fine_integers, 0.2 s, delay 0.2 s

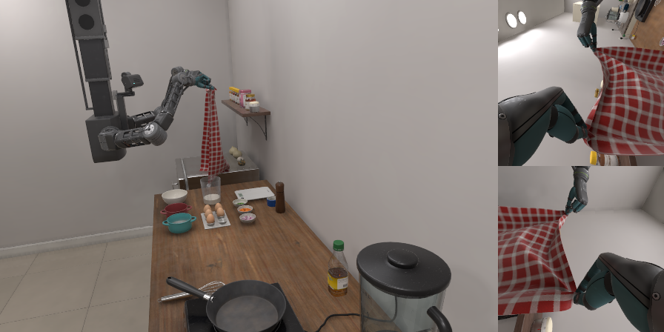R 660 -170 656, 87 -1 -49, 26 86 44, 0, tips 15 39 125, 17 52 126, 6 45 63, -10 44 56. L 658 180 657, 80 -1 -60, -29 87 -40, 0, tips 13 -40 125, 17 -50 125, 7 -45 63, -10 -43 55. Base. Camera 393 -2345 827, 20 93 -30, 97 -23 -5
65950,-16976,65554,5652,20251,3184,0,1472,3909,12461,1654,5202,12579,627,4489,6301,-1011,4353,5561,65788,18006,65704,-5671,21619,-2905,0,1324,-4011,12452,1685,-4995,12520,653,-4476,6280,-991,-4294,5535,0,0,0

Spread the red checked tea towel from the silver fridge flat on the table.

67079,-18011,68563,5312,19590,3188,0,1984,7564,10510,2465,1445,10293,627,4497,6301,-1010,4360,5561,66937,17202,68715,-5450,20829,-3068,0,1960,-7677,10507,2454,-1494,10276,654,-4469,6266,-989,-4297,5528,1,-18,-1
